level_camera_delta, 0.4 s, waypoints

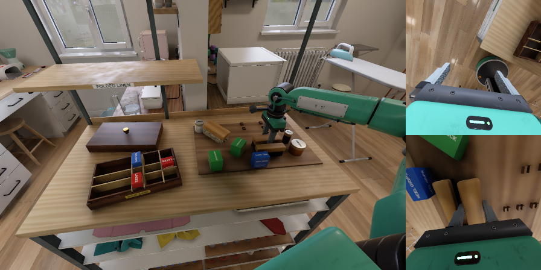R 285 480 567, -1 100 0, -12 0 99, 44. L -581 271 169, 0 100 0, 92 0 38, 110. Base. Head -23 39. Camera 539, 0 63 77, 100 0 0

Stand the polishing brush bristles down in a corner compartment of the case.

R501477499500500500492 L500500500500500500500 B500500500
